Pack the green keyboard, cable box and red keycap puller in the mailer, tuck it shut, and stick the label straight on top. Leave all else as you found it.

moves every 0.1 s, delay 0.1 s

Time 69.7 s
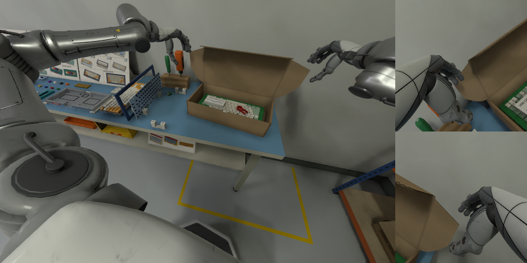C548 R613551384489585551519451585070t512508634i525594635m507594635r489595631e647539254 L482551423536590525443543430069t512492634i525406636m506407635r488405631e387525330

R513503504498495500500 L507507548498504495500
R511502503498496500500 L510511539498504496500
R508501502499497500500 L510510527499503497500
L507504512500501498500
L503500502
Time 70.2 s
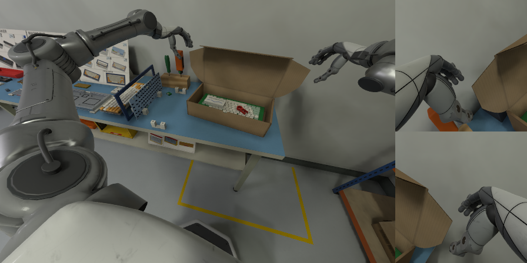C548 R619553386484587547511454588070t512508634i525594635m507594635r489595631e646536254 L484554445545587519441545433069t512492634i525406636m506407635r488405631e401533343

R500499497
hold
hold
hold
R500500499
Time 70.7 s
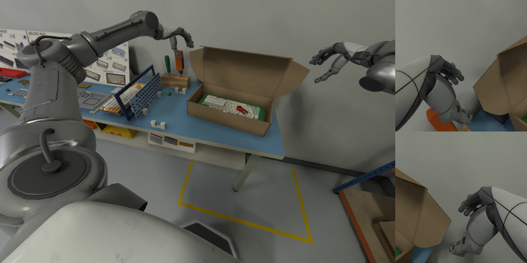C548 R619553386484587547511454588070t512508634i525594635m507594635r489595631e646536254 L485554446546587520442546433069t512492634i525406636m506407635r488405631e402534345

R500500499
hold
hold
R501504507501501498500 L507503505502499501500
R502510517502502495500 L514509512505498501500
R503517530504503493500 L522517520508497501500
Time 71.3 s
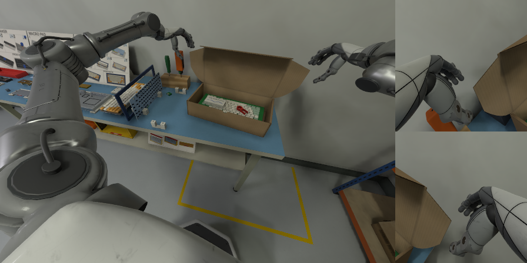C548 R619555389487587548511453588070t512508634i525594635m507594635r489595631e646537256 L487555448545587522442547433069t512492634i525406636m506407635r488405631e404534346

R503520536506503492500 L526520524510496501500e525510514
R496515528505502494500 L526514514508497501500e520507510
R489507514503502496500 L520505499505498501500
R486500499 L510500487
R486500489 L502500482
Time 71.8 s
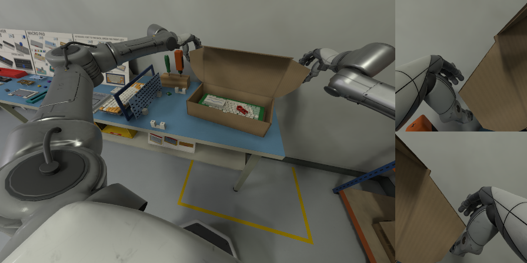C548 R617562402497584553509447584070t512508634i525594635m507594635r489595631e639546267 L497562455542584534444553436069t512492634i525406636m506407635r488405631e411537350

R487501486 L499501480
R485502487e503502497 L499503480
R480503487499499502500e502502496 L502502477498501498500e490502495
R477503486498498504500e501504499 L504502475496502498500e491499495
R479502489499498504500t500503501e500503500 L506501479496502498500e495498497
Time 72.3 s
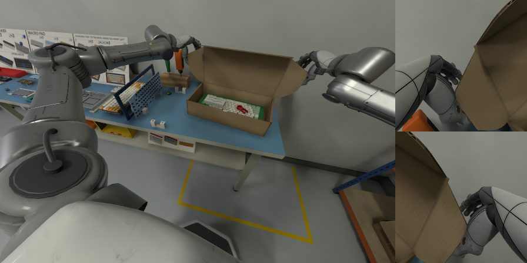C548 R610563395495584553509447584072t511506633i525594635m507594635r489595631e641548264 L497563445543584532444553436071t511494634i525406636m506407635r488405631e404538346

R485502492499499504500 L505502484496502498500t500497500e498497498
R491500496t501504501 L504500491e501497500
L502499496e503500502
R498499500 L501499498499500500500e503502502
Rt500503500
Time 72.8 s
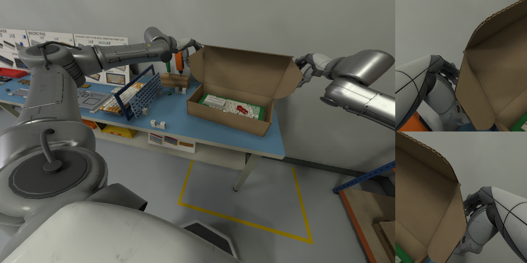C548 R605563392490585552509449585070t512508634i525594635m507594635r489595631e642548263 L499563440545585528443551436069t512492634i525406636m506407635r488405631e401535344

hold
R498499499499500501500
R495499499499498504500 L502498497497501498500
R492499498498497507500 L504498493493503497500
R488499497496494512500t500501500 L507498489489506495500t500499501
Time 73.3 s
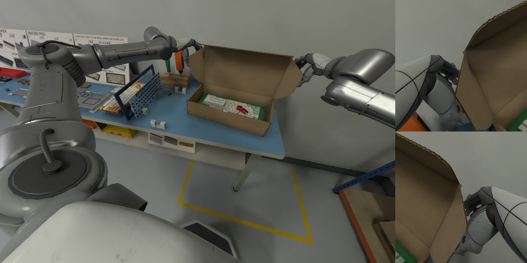C548 R604563392486585551509450586068t512509634i525594635m507594635r489595631e642548263 L499563439547585524443550435069t512491634i525406636m506407635r488405631e402535344

R485498497495492515500 L509498487486508494500
R485497499495492517500 L510497487484509493500
R487496500495492517500 L510496489484509493500
R485496501495491517500t500498500 L511495490484509493500
R485494502495492517500t500497500 L512495490484509493500
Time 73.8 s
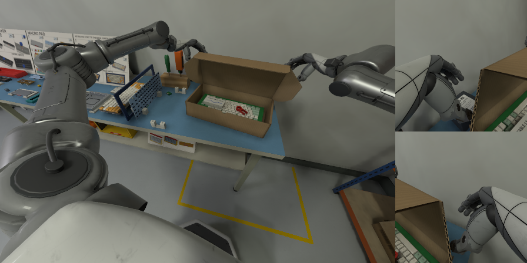C548 R596562391456581539508461592066t512511634i525594635m507594635r489595631e642542263 L504562432559581494438540432067t512490635i525406636m506407635r488405631e406538347

R488495503496494514500t500497499 L511496492486507494500t500502499
R491497502497496510500t500497499 L509497494490504496500
R494498500498498506500 L506498496494502498500
Lt499504500
Rt500500501
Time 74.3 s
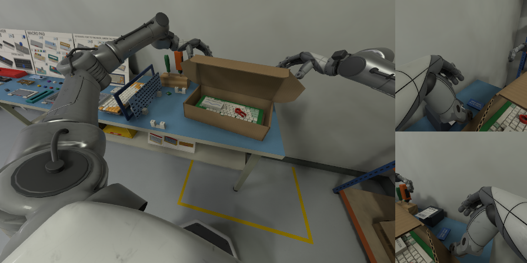C548 R591561392439573529506468594071t511507633i525594635m507594635r489595631e639541267 L509561429563573473434532432068t512491634i525406636m506407635r488405631e414542351

hold
Rt500502501
hold
L498499499
Rt501503500
Rt501504500 L498499499t500500499
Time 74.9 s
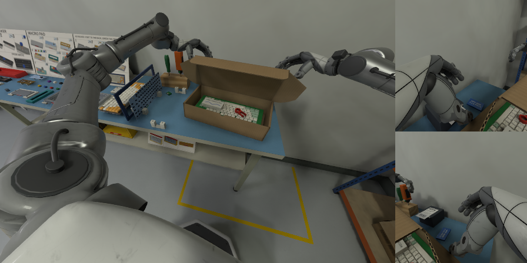C548 R591561393439574529506468594072t511506634i525594635m507594635r489595631e639541267 L508561429563573474434532432070t512493634i525406636m506407635r488405631e414542352

Lt500499500
Rt501505500
hold
R500498502500502499500 L499498502501498501500
R505498506499505498500t501505500 L499498510502496503500
